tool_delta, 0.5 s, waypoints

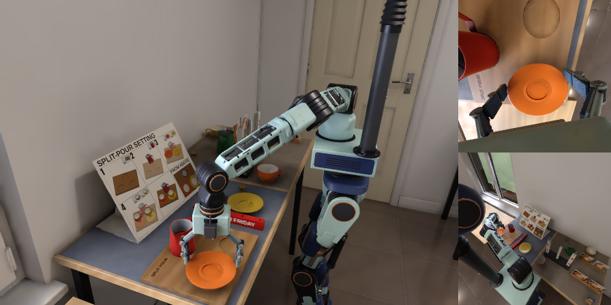R -42 685 734, -1 100 1, 100 1 -6, 130. Base. Camera 734, 0 42 91, 100 -1 0

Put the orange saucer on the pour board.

R502499522500500500479
